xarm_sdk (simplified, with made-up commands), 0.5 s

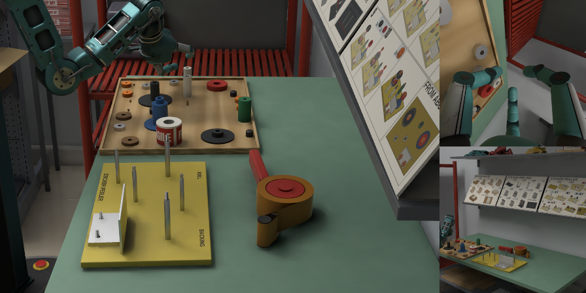R 292 419 95, 11 86 -50, 29 46 84, 40, tips 0 -28 153, 24 14 152, -25 14 153. Base. Camera 1036 -1183 688, -32 84 -44, 93 36 1
arm.set_servo_cartesian([291.7, 418.8, 94.6, 120.9, -11.4, 165.7])
arm.set_gripper_position(229)
arm.move_thumb(0.0, -28.0, 152.7)
arm.move_index(24.4, 14.1, 152.3)
arm.move_middle(-24.7, 14.2, 152.7)
base.move(0.0, 0.0, 0.0)

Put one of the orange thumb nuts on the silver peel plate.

arm.set_servo_cartesian([272.0, 402.5, 94.8, 124.2, 13.6, 184.0])
arm.move_thumb(0.0, -27.9, 152.7)
arm.move_index(24.3, 14.5, 152.2)
arm.move_middle(-24.8, 14.2, 152.7)
base.move(0.2, 0.0, 0.0)
